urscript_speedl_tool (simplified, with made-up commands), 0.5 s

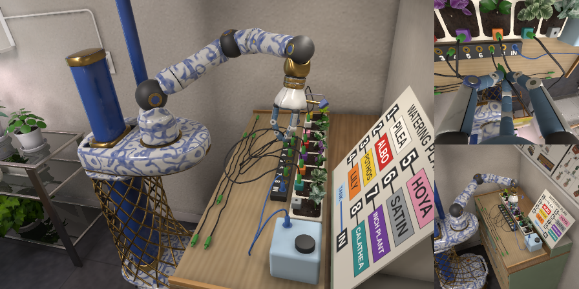R 150 466 825, -20 97 -13, -72 -24 -65, 5, tips 0 -15 147, 7 4 148, -7 5 148. Base. Camera 661, -6 50 87, 99 11 0

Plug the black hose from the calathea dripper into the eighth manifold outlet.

speedl(in_tool([0.020, -0.003, 0.159, -0.08, 0.01, 0.05]), a=5)
rq_move(255)
set_thumb([0.000, 0.000, 0.000])
set_index([0.000, 0.000, 0.000])
set_middle([0.000, 0.000, 0.000])
set_base([0.000, 0.000, 0.000])
